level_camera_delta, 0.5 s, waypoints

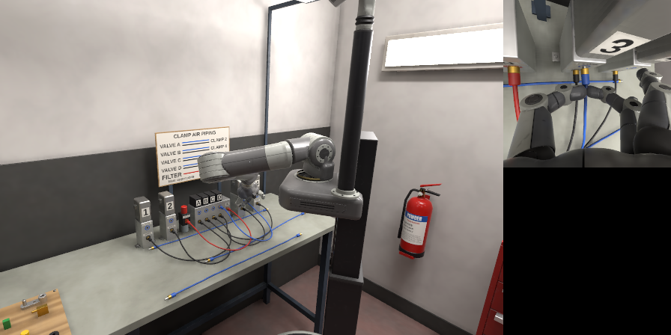R -13 621 1513, -1 80 59, 76 -39 53, 0, tips 0 -13 158, 30 94 176, 0 8 161, -30 94 177. Base. Camera 720, 1 27 96, 100 -2 0

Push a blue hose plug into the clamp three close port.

R498500501501501501500t500522485i500500500m500465471 B500500500
